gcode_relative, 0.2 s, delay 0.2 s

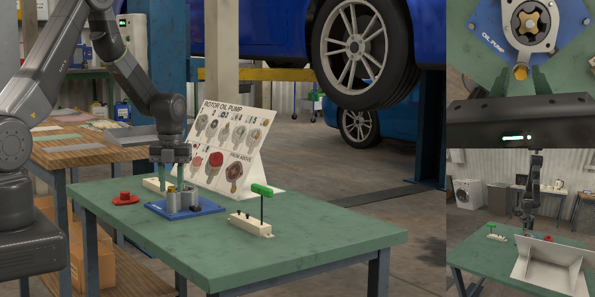R 538 126 883, 0 0 -100, 78 -63 0, 38. Base. Camera -172 -1338 1298, 51 84 -19, 86 -52 -1

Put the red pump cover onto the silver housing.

G91 G1 X-3.6 Y10.9 Z14.8 A1.5 B-0.3 C2.0 S56.6
